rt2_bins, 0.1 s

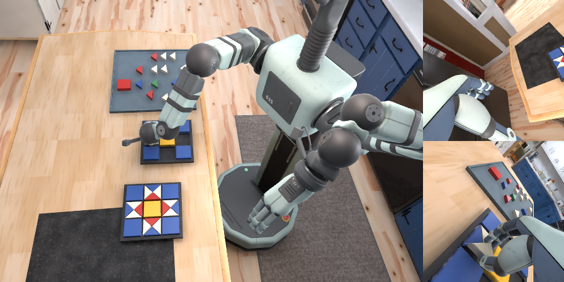R 507 -234 54, 0 0 -100, -48 -87 0, 18, tips 13 23 104, 20 54 105, 5 53 105, -8 35 47. L 475 284 410, -1 0 -100, -100 0 1, 81, tips 13 10 103, 18 -89 104, 3 -89 105, -11 -90 102. Base. Camera 760 390 1021, -38 -42 -82, -82 57 8

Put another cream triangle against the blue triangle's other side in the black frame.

0 128 128 128 128 128 128 246 128 128 128 128 128 128 128 128 128 128 128 128 128 128 128 128 128 128 0 128 128 128 128 128 128 128 128 128 128 128 128 128 128 128
